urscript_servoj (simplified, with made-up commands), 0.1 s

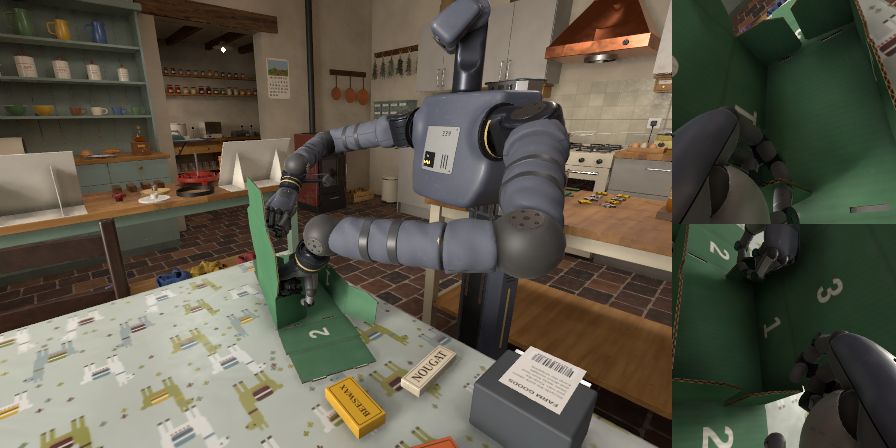R joints 72 59 -86 116 67 -40 -1, 507 -152 112, 20 0 -98, 50 86 10, 31, tips 15 15 108, 16 79 109, 6 44 74, -10 40 66, -22 39 60. L joints 59 40 -75 93 83 -51 -26, 528 88 38, -1 -2 -100, -33 94 -1, 0, tips 15 -35 107, 20 -49 107, 7 -45 60, -10 -43 54, -22 -41 51. Torso joints 652. Base. Camera 699 728 433, -35 -88 -30, -93 38 -1
right: servoj([1.2545, 1.0280, -1.5082, 2.0174, 1.1749, -0.7006, -0.0156])
right: rq_move(173)
right: set_thumb([0.015, 0.015, 0.108])
right: set_index([0.016, 0.079, 0.109])
right: set_middle([0.006, 0.044, 0.074])
right: set_ring([-0.010, 0.040, 0.066])
right: set_little([-0.022, 0.039, 0.060])
left: servoj([1.0374, 0.6967, -1.3111, 1.6193, 1.4506, -0.8914, -0.4528])
left: rq_move(255)
left: set_thumb([0.015, -0.035, 0.107])
left: set_index([0.020, -0.049, 0.107])
left: set_middle([0.007, -0.045, 0.060])
left: set_ring([-0.010, -0.043, 0.054])
left: set_little([-0.022, -0.041, 0.051])
set_torso([0.652])
set_base([0.000, 0.000, 0.0000])

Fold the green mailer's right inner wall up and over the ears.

right: servoj([1.2185, 1.1608, -1.4951, 2.0204, 1.1826, -0.5866, -0.1205])
right: rq_move(166)
right: set_thumb([0.015, 0.013, 0.109])
right: set_index([0.015, 0.080, 0.110])
right: set_middle([0.006, 0.044, 0.075])
right: set_ring([-0.010, 0.040, 0.067])
right: set_little([-0.021, 0.039, 0.060])
left: servoj([1.0229, 0.6842, -1.3124, 1.5731, 1.4894, -0.8997, -0.4874])
left: set_thumb([0.019, -0.051, 0.098])
left: set_index([0.022, -0.037, 0.097])
left: set_middle([0.006, -0.045, 0.063])
left: set_ring([-0.011, -0.043, 0.056])
left: set_little([-0.021, -0.041, 0.052])
set_base([0.000, 0.000, -0.0001])
